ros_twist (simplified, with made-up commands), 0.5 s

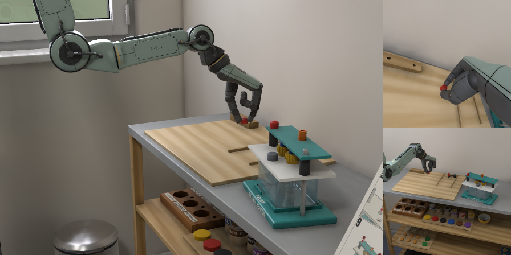R 632 -55 74, 3 0 -100, 95 -31 3, 5, tips 19 39 148, 21 71 150, 8 54 76, -14 51 67. Camera 3 -1412 477, 31 91 -28, 94 -33 -1

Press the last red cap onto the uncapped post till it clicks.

twist: {linear: {x: -0.047, y: -0.219, z: 0.091}, angular: {x: -0.01, y: 0.01, z: -0.04}}
gripper: {position: 0.000}
thumb: {thumb_x: 0.000, thumb_y: 0.000, thumb_z: 0.000}
index: {index_x: 0.000, index_y: 0.000, index_z: 0.000}
middle: {middle_x: 0.000, middle_y: 0.000, middle_z: 0.000}
ring: {ring_x: 0.000, ring_y: 0.000, ring_z: 0.000}
